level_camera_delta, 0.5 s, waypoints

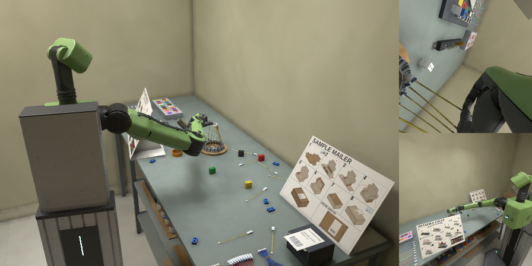R 52 761 1865, 77 25 59, -62 3 79, 0, tips 18 37 106, 19 50 107, 6 43 70, -10 40 63. Base. Camera 913, 0 41 91, 100 1 0

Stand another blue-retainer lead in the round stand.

R494508495484501468500t500501500i500498499m500500500r500500500 B500500500
